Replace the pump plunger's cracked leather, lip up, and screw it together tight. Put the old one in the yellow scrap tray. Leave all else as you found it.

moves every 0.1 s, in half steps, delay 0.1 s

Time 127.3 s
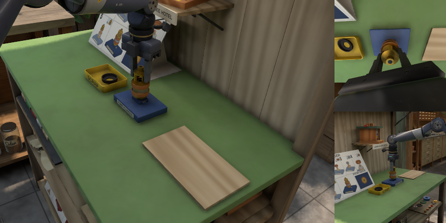C536 R486620457501600500565500424043e439536391

R504498499501612502500
R503498497500612500500
R503498497500612500500
R503498497500612500500
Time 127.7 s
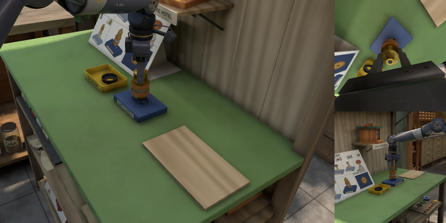C536 R486620457500600500486500401043e439536392

R503498497500610500500
R503498497500604500500
R502498495500566500500
R502498495
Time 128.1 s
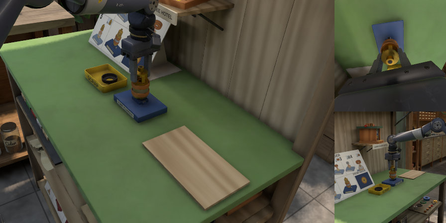C536 R486620457500600500424500435043e439536392

hold
R502498495500500500500
R502498495500500500510
hold
